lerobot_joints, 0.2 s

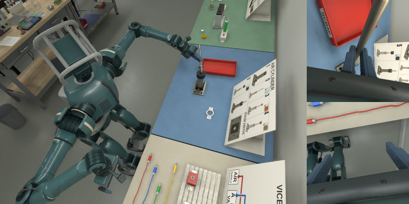R joints 157 87 -132 125 -73 109 -140, 303 -372 1046, 0 0 -100, 0 -100 0, 110. L joints 111 86 -114 103 -110 40 93, 539 477 979, 75 1 -66, 61 -39 69, 11. Torso joints 354. Base. Camera 630 -493 1844, -28 53 -80, 95 29 -14
{"right_j1.pos": 157.4, "right_j2.pos": 87.2, "right_j3.pos": -132.2, "right_j4.pos": 125.1, "right_j5.pos": -72.7, "right_j6.pos": 108.8, "right_j7.pos": -140.3, "right_grip.pos": 100, "left_j1.pos": 110.8, "left_j2.pos": 86.3, "left_j3.pos": -114.2, "left_j4.pos": 102.7, "left_j5.pos": -109.6, "left_j6.pos": 40.3, "left_j7.pos": 93.3, "left_grip.pos": 10, "t1.pos": 353.7, "forward.pos": 0.0, "left.pos": 0.0, "turn_left.pos": 0.0}

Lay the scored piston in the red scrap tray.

{"right_j1.pos": 157.4, "right_j2.pos": 87.3, "right_j3.pos": -132.2, "right_j4.pos": 125.2, "right_j5.pos": -72.8, "right_j6.pos": 108.7, "right_j7.pos": -140.4, "right_grip.pos": 100, "left_j1.pos": 113.9, "left_j2.pos": 80.5, "left_j3.pos": -119.5, "left_j4.pos": 93.8, "left_j5.pos": -101.5, "left_j6.pos": 38.2, "left_j7.pos": 108.8, "left_grip.pos": 0, "t1.pos": 354.1, "forward.pos": 0.0, "left.pos": 0.1, "turn_left.pos": 0.0}
